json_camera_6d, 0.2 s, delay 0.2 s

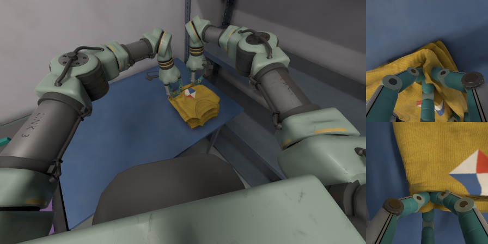R 70 -205 702, 7 65 75, -99 13 -2, 4, tips 0 -4 147, 7 8 147, -13 9 144. L -41 -136 655, 16 60 79, -59 -58 56, 4, tips 0 14 145, 7 -3 146, -7 -2 148. Base. Head -12 54. Camera 551, 0 -58 -82
{"right": {"position": [0.070, -0.205, 0.702], "rotation": [0.107, 0.746, -0.657, -0.992, 0.127, -0.017], "gripper": 0.004, "thumb": [0.000, -0.004, 0.147], "index": [0.007, 0.008, 0.147], "middle": [-0.013, 0.009, 0.144]}, "left": {"position": [-0.041, -0.136, 0.655], "rotation": [-0.793, 0.550, -0.261, -0.588, -0.582, 0.562], "gripper": 0.004, "thumb": [0.000, 0.014, 0.145], "index": [0.007, -0.003, 0.146], "middle": [-0.007, -0.002, 0.148]}, "base": [0.000, 0.000, 0.000], "head": [-0.202, 0.950]}

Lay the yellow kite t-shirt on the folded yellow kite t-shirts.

{"right": {"position": [0.071, -0.203, 0.702], "rotation": [0.107, 0.737, -0.667, -0.991, 0.131, -0.014], "gripper": 0.000, "thumb": [0.000, 0.008, 0.139], "index": [-0.009, -0.005, 0.136], "middle": [-0.003, 0.001, 0.138]}, "left": {"position": [-0.040, -0.135, 0.655], "rotation": [-0.793, 0.550, -0.262, -0.587, -0.574, 0.571], "gripper": 0.030, "thumb": [0.000, -0.010, 0.131], "index": [-0.025, 0.015, 0.118], "middle": [0.027, 0.016, 0.117]}, "base": [0.000, 0.000, 0.000], "head": [-0.204, 0.950]}
